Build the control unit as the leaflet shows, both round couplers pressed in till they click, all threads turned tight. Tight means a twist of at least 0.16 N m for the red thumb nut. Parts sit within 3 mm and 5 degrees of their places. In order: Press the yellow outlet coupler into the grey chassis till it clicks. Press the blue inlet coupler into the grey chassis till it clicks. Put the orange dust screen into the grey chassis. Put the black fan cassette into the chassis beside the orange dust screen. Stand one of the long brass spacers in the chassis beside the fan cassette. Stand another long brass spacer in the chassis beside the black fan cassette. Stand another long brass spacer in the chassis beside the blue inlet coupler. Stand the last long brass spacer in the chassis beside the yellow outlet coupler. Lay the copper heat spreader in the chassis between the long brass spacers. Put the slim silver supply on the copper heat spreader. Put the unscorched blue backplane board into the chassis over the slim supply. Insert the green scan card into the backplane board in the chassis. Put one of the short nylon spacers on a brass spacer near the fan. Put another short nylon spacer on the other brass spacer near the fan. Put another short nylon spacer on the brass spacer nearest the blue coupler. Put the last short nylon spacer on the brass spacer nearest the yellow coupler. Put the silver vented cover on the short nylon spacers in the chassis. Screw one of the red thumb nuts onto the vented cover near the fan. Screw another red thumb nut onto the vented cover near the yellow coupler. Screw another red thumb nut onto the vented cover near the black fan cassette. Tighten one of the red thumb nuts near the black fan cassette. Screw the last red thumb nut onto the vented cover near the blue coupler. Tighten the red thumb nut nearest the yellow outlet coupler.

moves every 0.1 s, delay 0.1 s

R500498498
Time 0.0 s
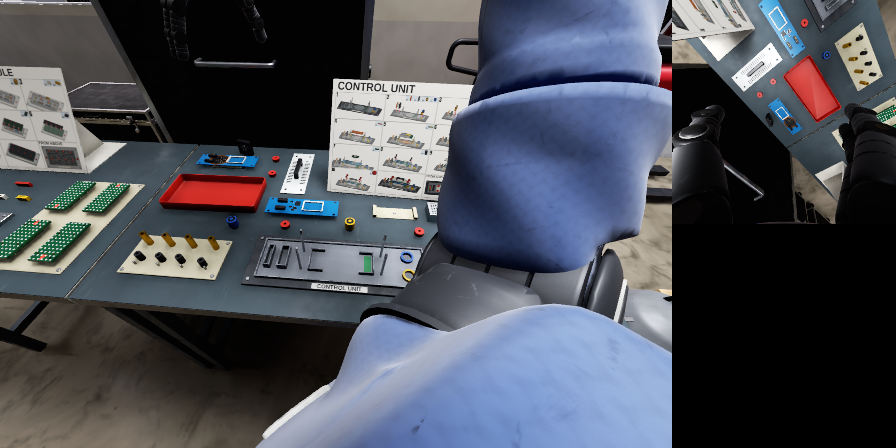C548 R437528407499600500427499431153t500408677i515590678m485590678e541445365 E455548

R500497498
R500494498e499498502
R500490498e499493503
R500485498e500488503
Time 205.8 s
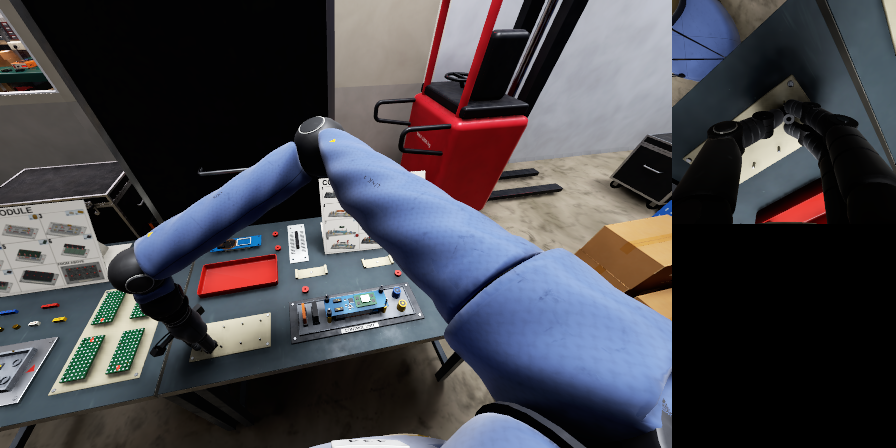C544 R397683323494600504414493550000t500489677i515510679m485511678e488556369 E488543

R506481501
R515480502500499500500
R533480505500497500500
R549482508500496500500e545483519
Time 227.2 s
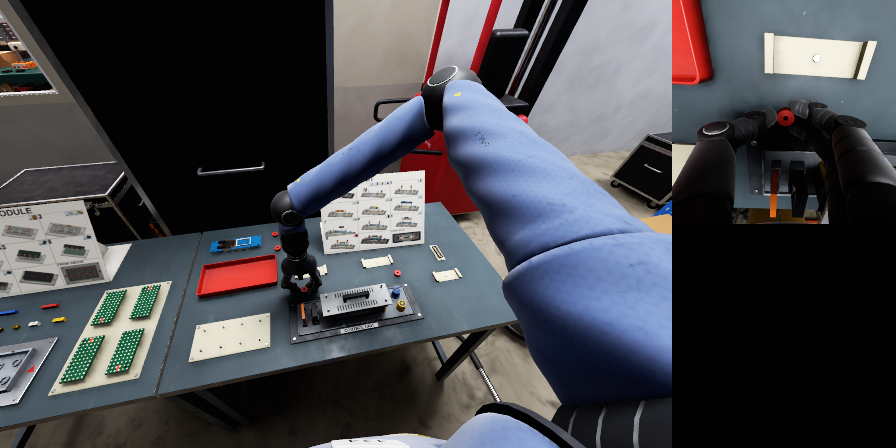C544 R466686369500600501599500517016t500480677i515517679m485518679e553537382 E488543

Rt500502499i500497499m500498499
Rt500506498i500496498m500497498
Rt500510496i500495497m500496497
Rt500509497
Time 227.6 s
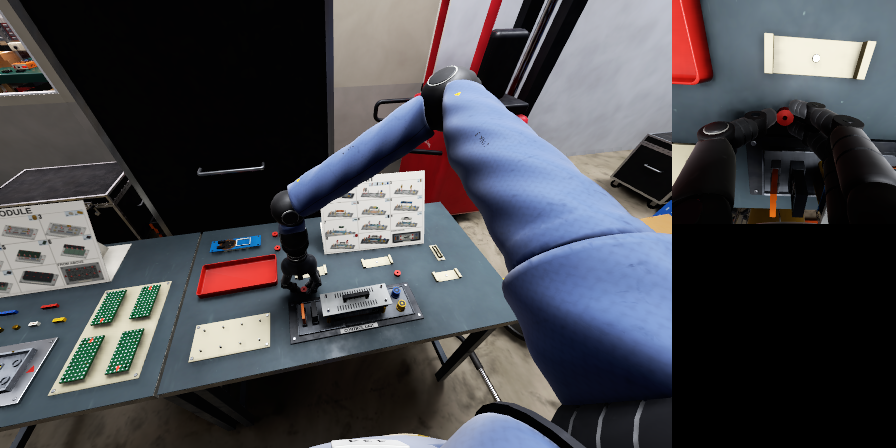C544 R466686369500600501599500517013t500480677i515515679m485516678e553537382 E488543

Ri500494498m500496499
hold
hold
R500492499
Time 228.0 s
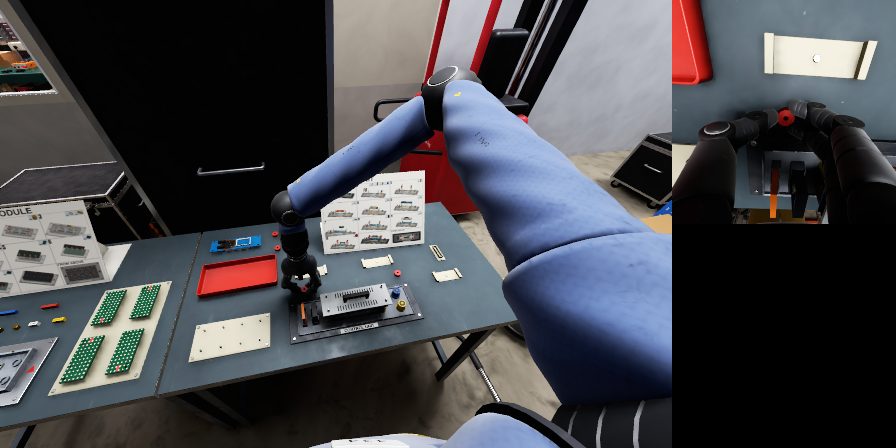C544 R466686369500600501599500517012t500481676i515515678m485515678e553537382 E488543

R501483498500498500500
R505468494500489500500t500505499i500495498m500497499
R510458488500477500500
R516457484500465500500
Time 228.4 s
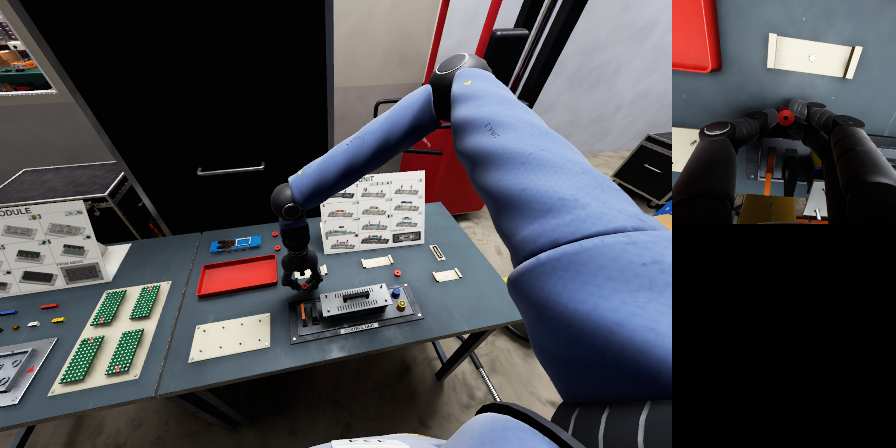C544 R468677367500600501596500527012t500481676i515516678m485515678e555532381 E488543

R521464481499457499500t500506498i500494498m500496499e517461492
R524472479499453499500t500507497e515465491
R523479479499453499500i500493497
R523485480499455499500t500507497m500495498
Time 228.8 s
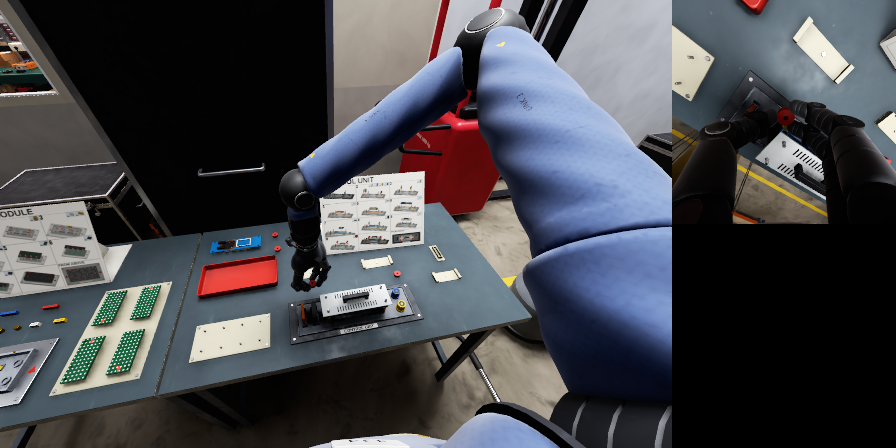C544 R477664358500600501556499583012t500482676i515516678m485515678e563514377 E488543

R520487483499459499500
R517491485499466499500i500493498e511487495
R512495488500474499500e509491497
R507500492500483499500e505498499
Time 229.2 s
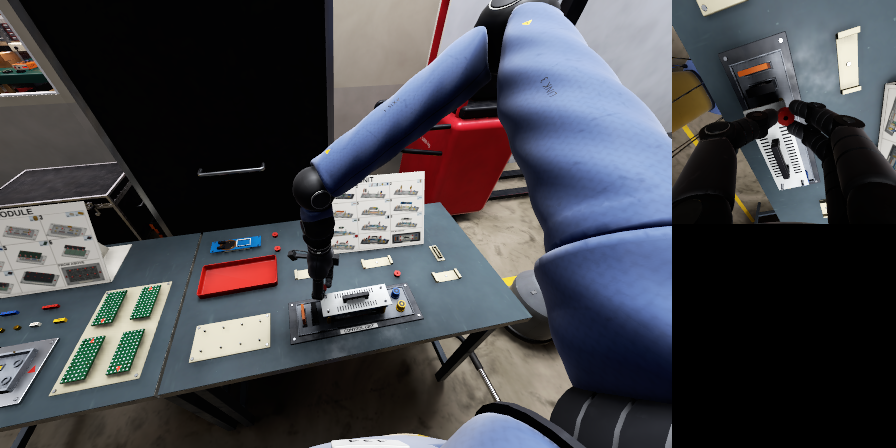C544 R485660352500600501509499600012t500481676i515516678m485515678e568508374 E488543

R504504495499490499500e505503501
Rt500506498i500494498m500497499e503503501
Rt500505498i500495498m500498499
R500499498
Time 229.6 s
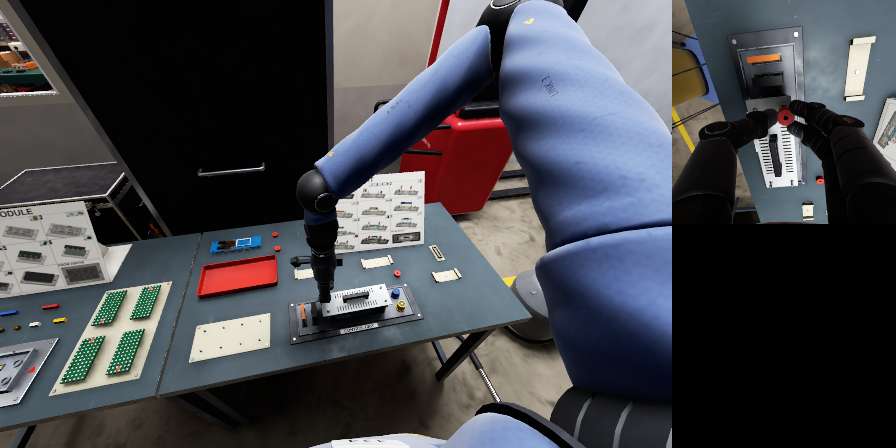C544 R486661351500600500500500600012t500481676i515516678m485515678e568508374 E488543

Rm500497499
hold
hold
R498502498
R498506497
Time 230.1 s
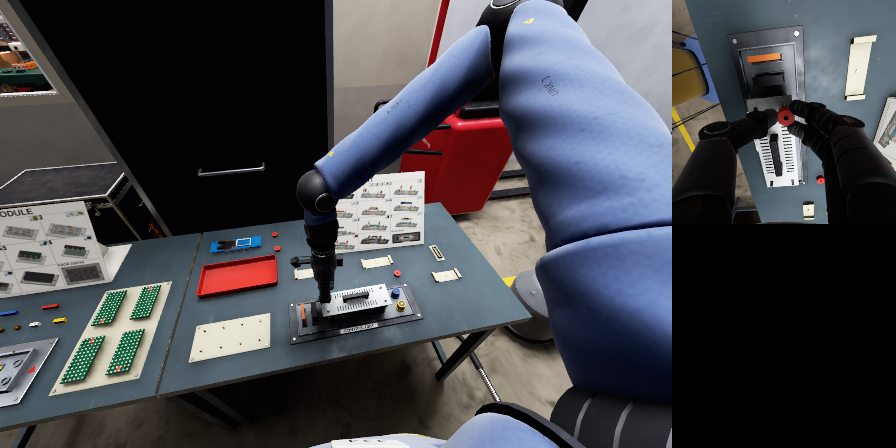C544 R486661351501600500500500600012t500481676i515516678m485516678e568508375 E488543

R498507498
R499505499
R499504499
R499505498
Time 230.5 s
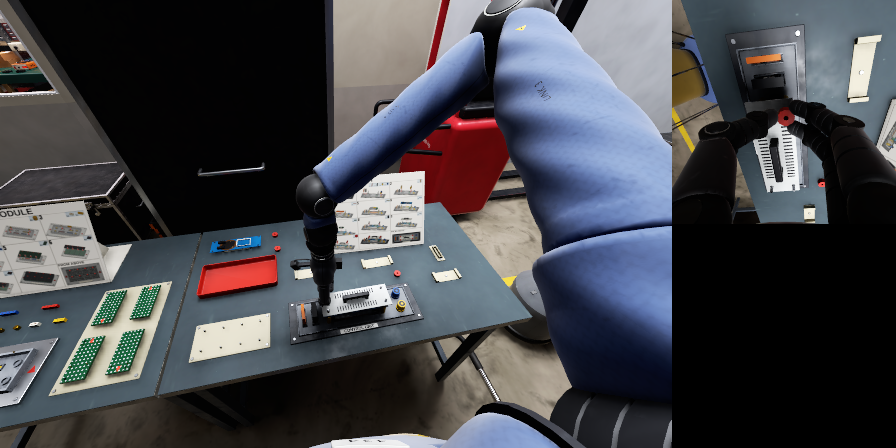C544 R486664351501600500500500600012t500481676i515516678m485516678e567511375 E488543

R499505498
R499504499
hold
hold
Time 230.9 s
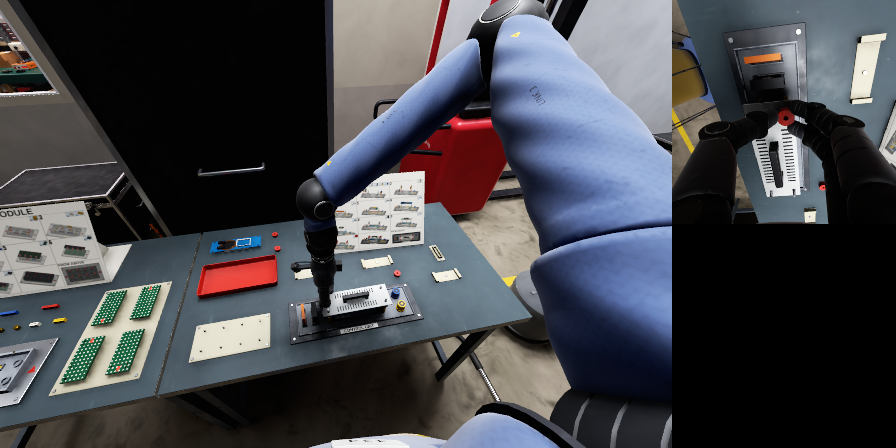C544 R486666351501600500500500600012t500481676i515515678m485516678e566513376 E488543

R499500498501503500500t500507498i500494498m500496499
R499500498501517500500t500512495i500490496m500492497
R499499497500534501500t500513495i500489496m500491497e506507500
R499499498500544501500
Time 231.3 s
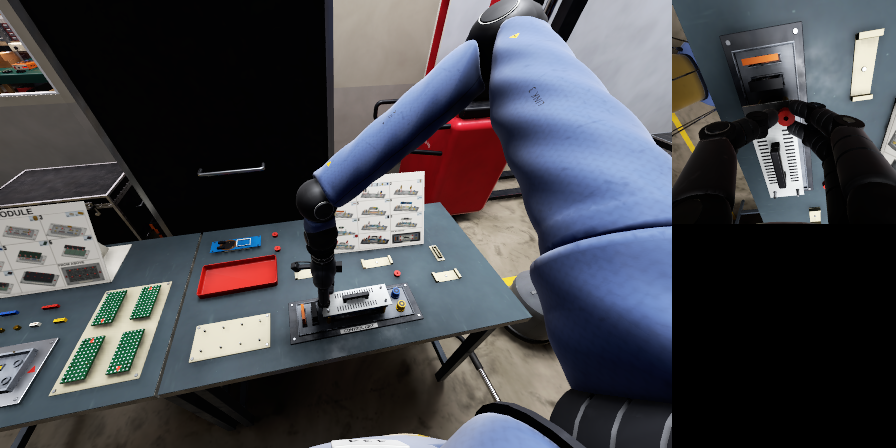C544 R486666351501600501509499600011t500482676i515515678m485515678e566513376 E488543

R499499498500548500500
R498500499500550500500
R498500499500551500500e506511502
R499499499501551500500
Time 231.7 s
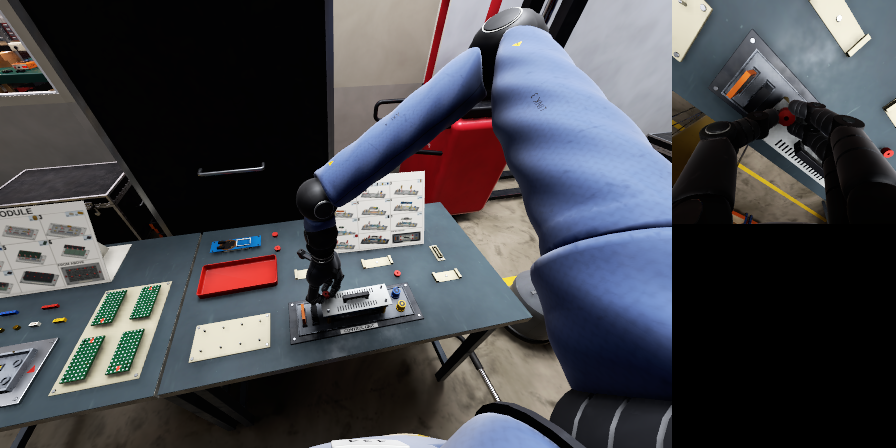C544 R485666351500600500569500572010t500483676i515515678m485515678e569517377 E488543

R499499499501552500500
R499500499500552500500e508511501
R499500499500551500500
R500499499500551500500
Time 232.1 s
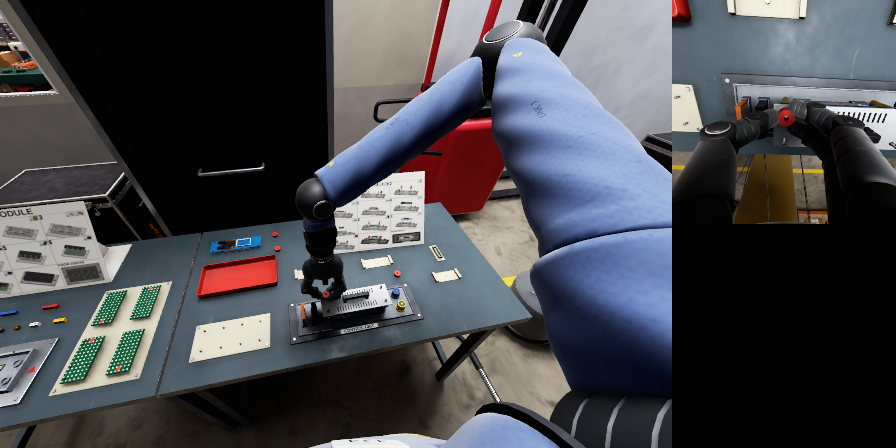C544 R485666351500600500600500506010t500483676i515515678m485515678e571520377 E488543

R500499499501551500500e508511501
R500500499501551500500
R500500499500550500500e508510501
R500499499500551501500
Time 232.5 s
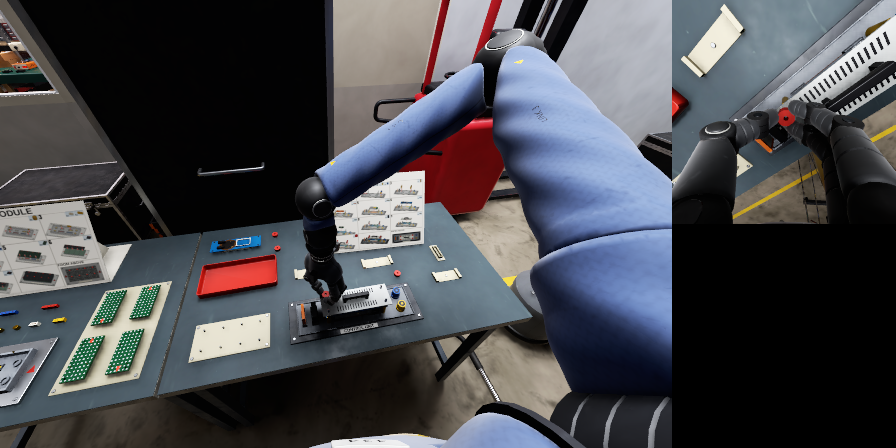C544 R485666352500600501572500430010t500482676i515515678m485515678e574525378 E488543

R500500499501551500500e508510501
R501500498501551500500
R500499498500549500500e507509500
R500500498500548500500
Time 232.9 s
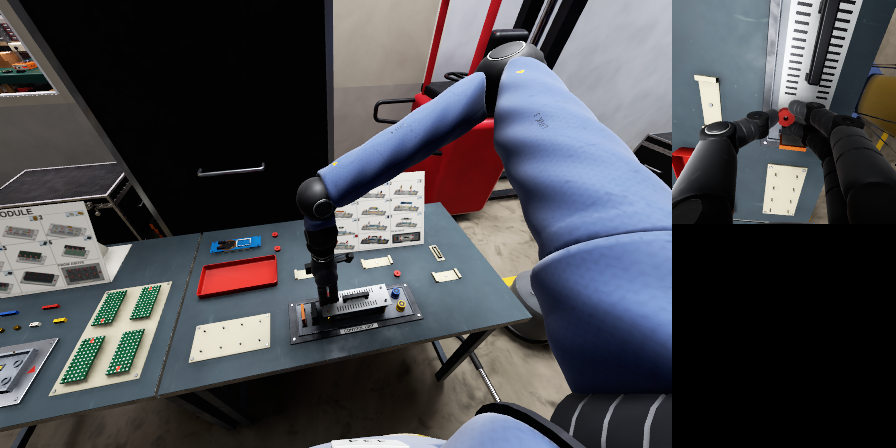C544 R486667352500600501515501401010t500482676i515514678m485515678e576528378 E488543

R500500498500549500500e507509500
R501499498500549500500
R501500498501549500500e507509500
R500500497501549500500
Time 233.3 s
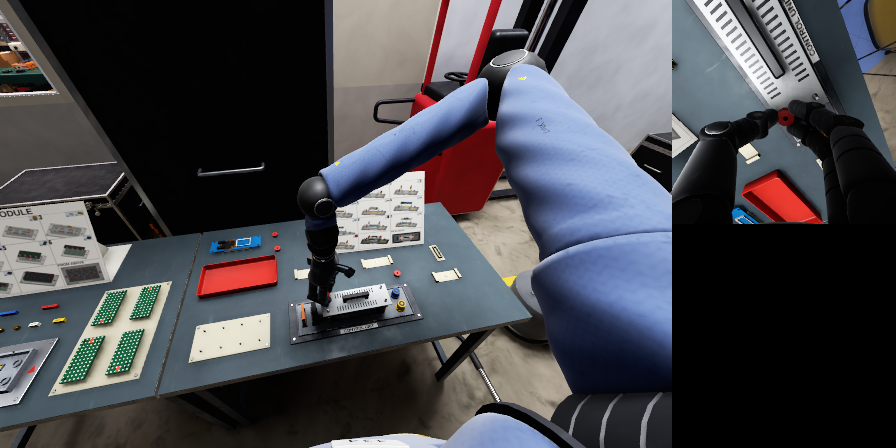C544 R486666352500600500447500415010t500482676i515514678m485514678e578531378 E488543

R500500497500549500500e506509500
R500500497500549500500
R500500497500548500500
R500500497500549500500e505509499
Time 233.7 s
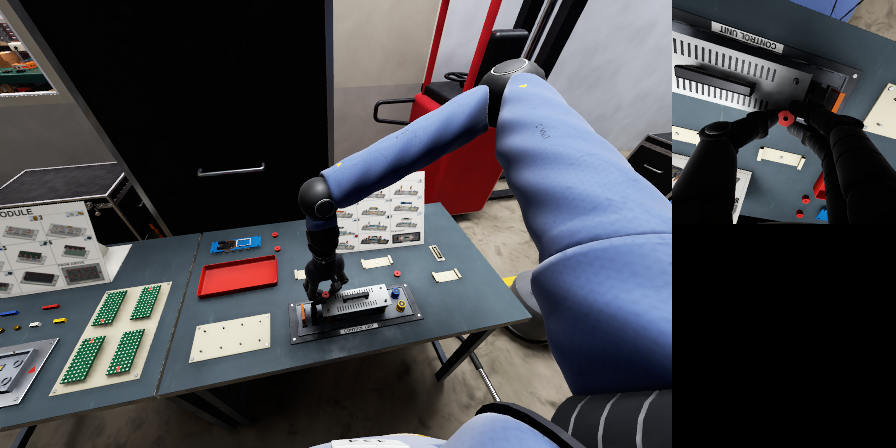C544 R486667351500600500405500470010t500482676i515514678m485514678e579535378 E488543

R500500497500549500500
R499500497501548500500
R499500497501549500500e505508501
R499500497500548500500
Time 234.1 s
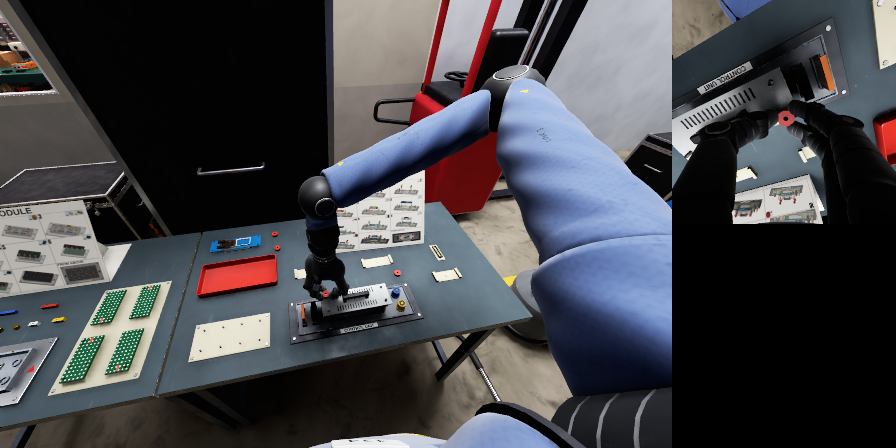C544 R486666351500600501412500547010t500482676i515514678m485515678e581538378 E488543

R499500497500545500500
R499500497500532500500e503507499
hold
hold
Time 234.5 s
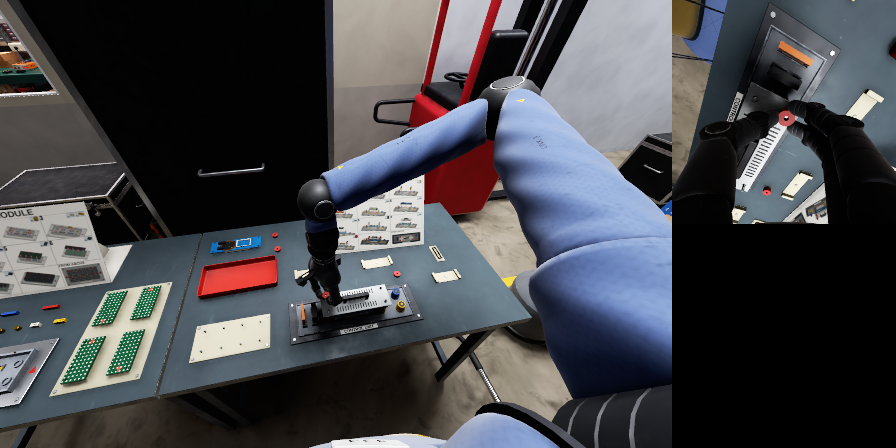C544 R486666351500600501449499586010t500483676i515515678m485515678e581540378 E488543

hold
Rt500510496i500491496m500492497
Rt500505499i500496499m500496499
Rt500499500i500501500m500501500
R499498498500489500500t500498500i500502500m500502500
R499496498500476500500t500497500i500503500m500503500
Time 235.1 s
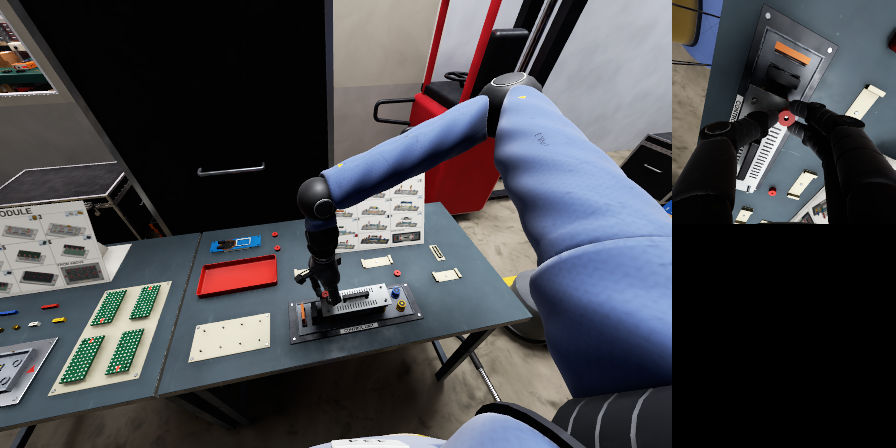C544 R486666351500600501449499586012t500482676i515516678m485516678e581539378 E488543

R499494498500466499500t500496500i500503500m500504500e502492500
R499493499500458499500t500495500i500506500m500506500e499490499
R499493499500453499500t500497500m500505500e500489499
R499495499499450500500t500498500e501491498
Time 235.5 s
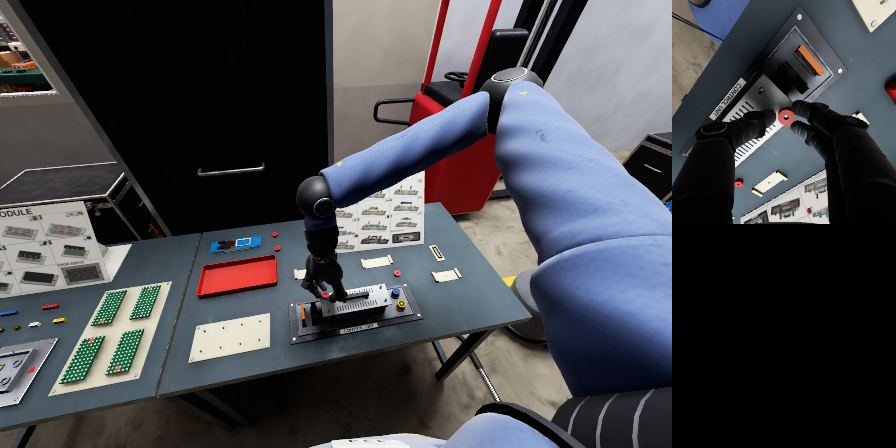C544 R486665350500600501417500556021t500477676i515520678m485521678e580537378 E488543

R499496500499450500500m500501500e503492499
R500499500500449500500e502495499
R499499500500449500500
R499500499500450499500e500495500
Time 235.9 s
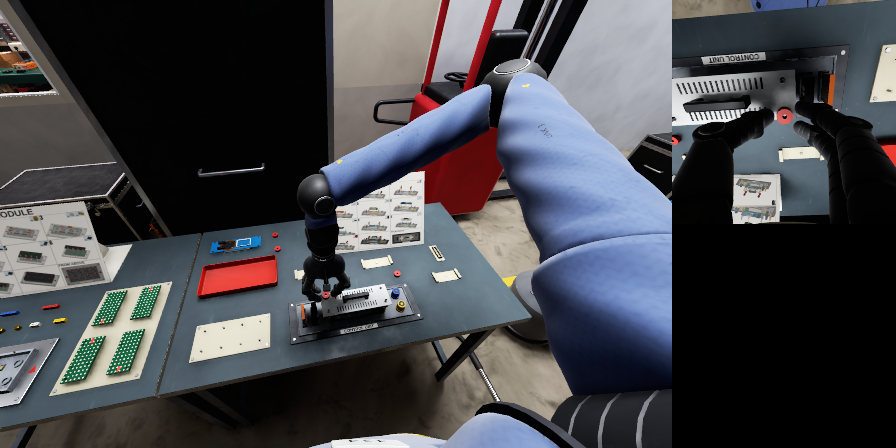C544 R486664351500600500401500487026t500475676i515523678m485524678e580534378 E488543

R498499500500450499500
R498498499500450500500e500492499
R499498499500450500500
R499499499500450500500
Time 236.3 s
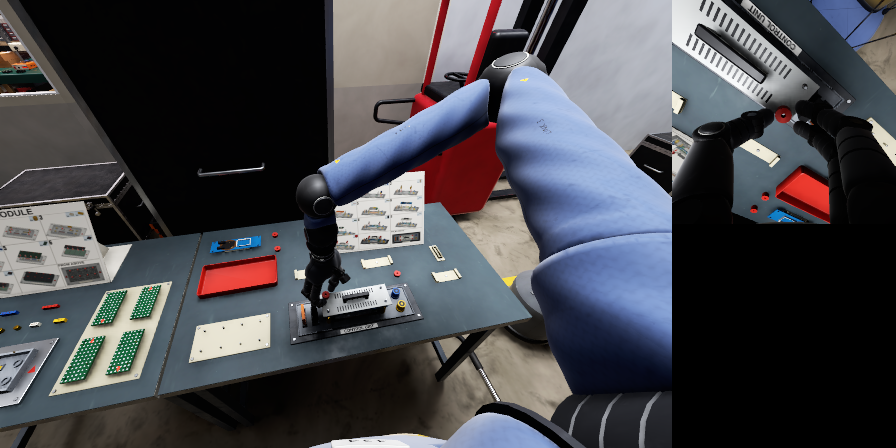C544 R486664351500600500442500418026t500475676i515523678m485524678e578530378 E488543

R499499499500450499500e499494500
R499499499500450499500
R498499499500450500500e499491499
R498499498500450500500
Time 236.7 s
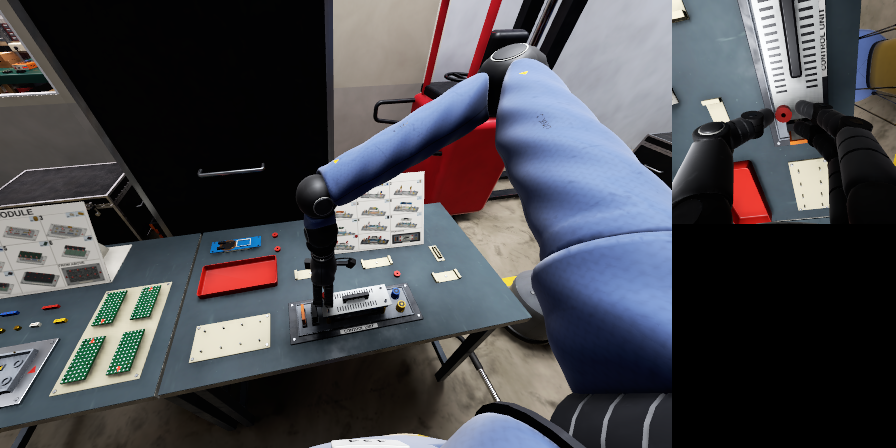C544 R486665351500600501502501400026t500475676i515523678m485524678e576528378 E488543

R498498498500450500500
R499499498500450500500e497493498
R499499499500450500500
R499498498500451499500
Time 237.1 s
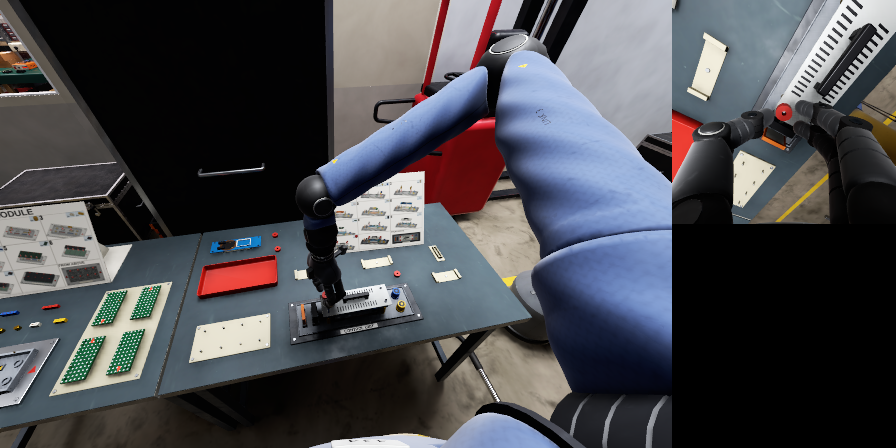C544 R485665351500600501569500427026t500475676i515523678m485524678e574524377 E488543

R499498498500450499500e497494499
R499499498499449500500
R499499498499450500500e498493498
R499499498500450500500
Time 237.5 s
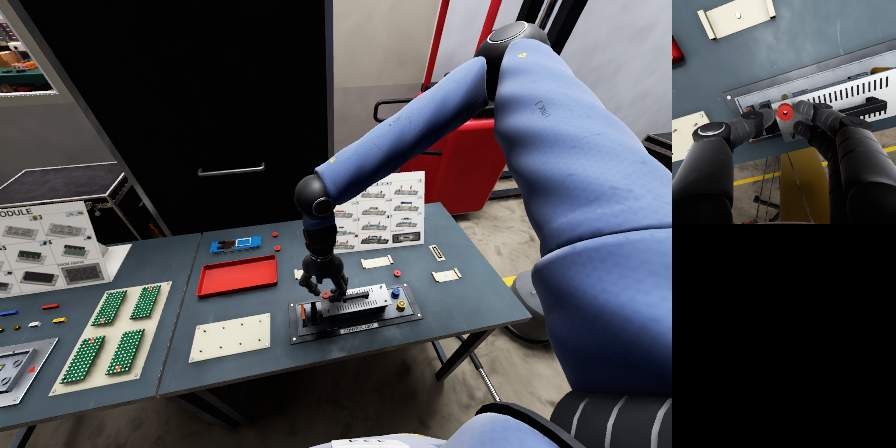C544 R485664351500600500600500491026t500475676i515523678m485524678e573520377 E488543

R499499498500451500500
R500501498500451500500e498495499
R500502499500450500500t500501501i500498500m500498500
R500503499500450500500t500504501i500495500m500495500
